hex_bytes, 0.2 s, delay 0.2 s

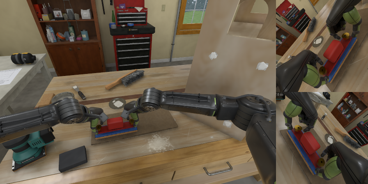R -32 488 429, -1 100 0, -62 -1 78, 24, tips 15 19 124, 15 74 125, 6 43 68, -10 42 59, -22 41 54. L -178 488 394, 0 100 -1, -20 -1 -98, 25, tips 15 -19 124, 15 -74 125, 6 -44 67, -10 -42 59, -22 -41 54. Base. Head -12 36. Camera 552, 0 59 81, 100 0 0

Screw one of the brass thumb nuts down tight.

800800800806804800A267FF7728008008888008008098148017FE8107FD80580C8097FF7C8822827873BCF80080080080080080080080781180080A80F804806813800800800800800
